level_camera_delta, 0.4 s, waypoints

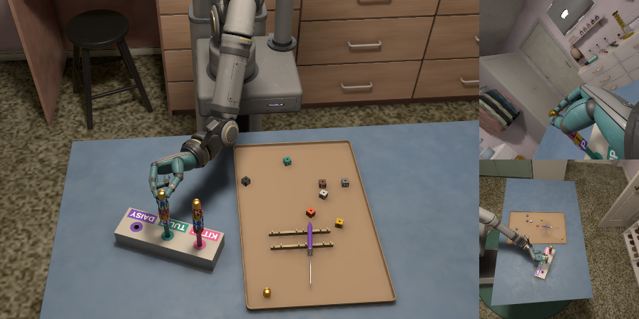R -149 839 731, -2 4 -100, -100 0 2, 1, tips 12 32 103, 13 52 106, 6 38 53. Base. Camera 1852, 0 71 70, 100 0 0

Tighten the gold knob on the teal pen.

R500499500500507500499t506527486i507467481m500500500
